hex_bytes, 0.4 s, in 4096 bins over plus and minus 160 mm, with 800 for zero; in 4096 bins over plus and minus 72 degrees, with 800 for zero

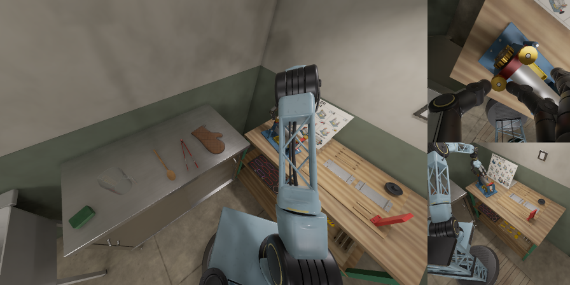R 475 712 773, 1 100 1, 89 0 -45, 24, tips 0 -24 176, 30 95 176, 0 22 178, -30 95 177. Base. Head 17 52. Camera 1768, 1 79 61, 100 -1 0

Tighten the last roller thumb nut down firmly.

813802803800800800CE28007C080780080080080084C80B800800800800800800800800
